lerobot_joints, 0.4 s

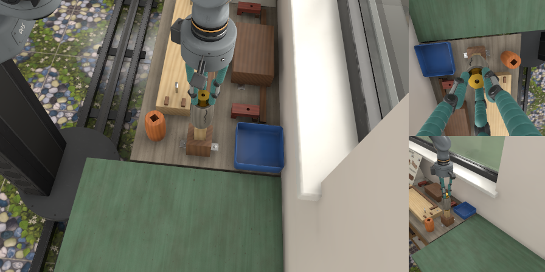R joints 9 1 31 113 -11 42 -148, 555 -84 249, 0 0 -100, -80 -60 0, 29. Torso joints 865. Base. Camera 564 -538 872, 0 49 -87, 99 9 5
{"j1.pos": 9.2, "j2.pos": 0.6, "j3.pos": 30.9, "j4.pos": 112.5, "j5.pos": -10.9, "j6.pos": 42.5, "j7.pos": -147.9, "grip.pos": 23, "t1.pos": 864.6, "forward.pos": 0.0, "left.pos": 0.0, "turn_left.pos": 0.0}

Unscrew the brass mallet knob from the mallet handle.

{"j1.pos": 9.1, "j2.pos": 0.7, "j3.pos": 30.6, "j4.pos": 113.2, "j5.pos": -11.0, "j6.pos": 41.6, "j7.pos": -147.8, "grip.pos": 31, "t1.pos": 864.6, "forward.pos": 0.0, "left.pos": 0.1, "turn_left.pos": 0.0}
